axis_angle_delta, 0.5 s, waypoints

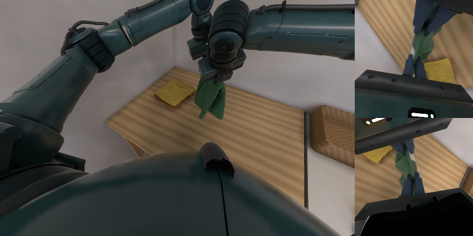R 486 -28 1030, 54 -10 -84, 38 -86 35, 7. L 552 2 1028, 15 -32 -93, -39 85 -36, 7. Base. Head 14 53. Camera 102 18 1277, 59 15 -79, 25 -97 0

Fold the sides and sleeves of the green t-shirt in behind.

right position: 7.6 4.8 0.4; rotation: -0.50 -0.33 0.80 18.7; gripper: 0.4
left position: 6.6 6.4 0.3; rotation: -0.51 -0.31 0.80 18.6; gripper: 0.5
base: 0.0 0.0 0.0
head: 0.1 -0.3
